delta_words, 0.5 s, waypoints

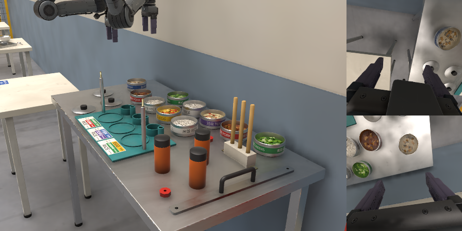R -125 253 1818, 0 100 0, -46 0 89, 94. L -352 324 1970, 0 100 0, 46 0 -89, 94. Base. Camera 583, 0 38 93, 100 0 0

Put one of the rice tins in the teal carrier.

R right 27 down 77 near 40 ccw 4 close 5 L right 0 B500500500
